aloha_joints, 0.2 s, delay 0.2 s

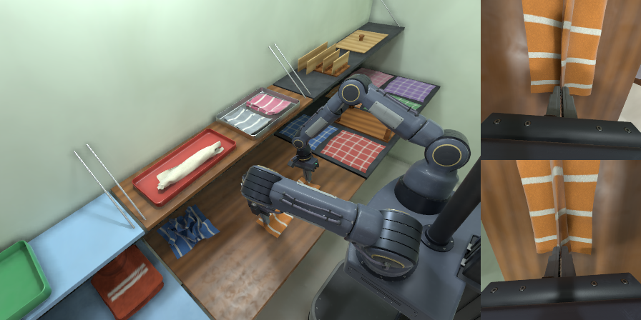R joints -8 72 -9 78 -13 48 -73, 487 -128 38, -25 0 -97, 97 0 -25, 2. L joints 16 71 19 79 -48 57 -58, 489 184 38, -25 0 -97, -97 -1 25, 2. Torso joints 590. Base. Camera 50 659 1013, 55 -48 -69, -72 -69 -10
[0.272, 1.235, 0.324, 1.374, -0.843, 0.988, -1.012, 0.02, -0.140, 1.257, -0.159, 1.357, -0.231, 0.830, -1.278, 0.02, 0.590, 0.000, 0.000, 0.000]

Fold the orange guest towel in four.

[0.274, 1.294, 0.323, 1.295, -0.832, 1.022, -1.055, 0.00, -0.119, 1.318, -0.152, 1.271, -0.229, 0.875, -1.294, 0.00, 0.590, 0.000, 0.000, 0.000]
